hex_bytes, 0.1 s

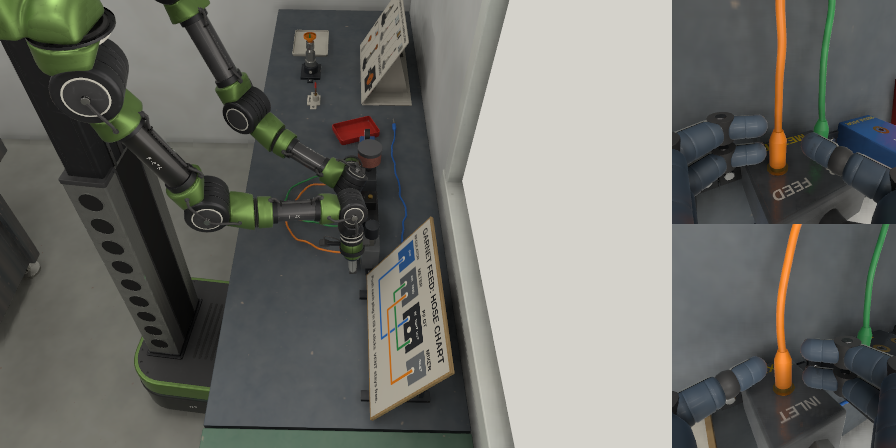R 53 1193 937, 2 88 48, -6 -47 88, 25, tips 0 -21 130, 12 20 131, -12 21 131. L 54 1191 1212, 0 88 48, 8 -48 88, 24, tips 0 21 129, 12 -20 130, -12 -20 130. Base. Camera 1236, 1 75 66, 100 -1 0

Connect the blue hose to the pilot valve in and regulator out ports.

82681E7B98367AD82FCE580080080080080080080080080083181C7B984F79D7A8CE8800800800800800800800800800800800800
